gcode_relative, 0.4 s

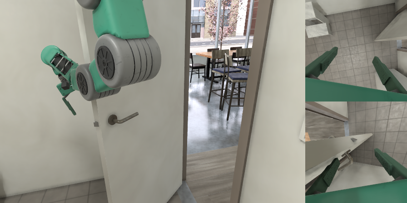R 412 -84 1051, -5 -36 -93, -23 91 -34, 103. L 372 344 1128, 24 -6 -97, -41 -91 -5, 104. Base. Camera -432 -220 1358, 91 -20 -35, -23 -97 -4

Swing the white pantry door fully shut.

T1 G91 G1 X-77.7 Y-79.1 Z-0.8 A-0.4 B-2.0 C0.5 S103.6
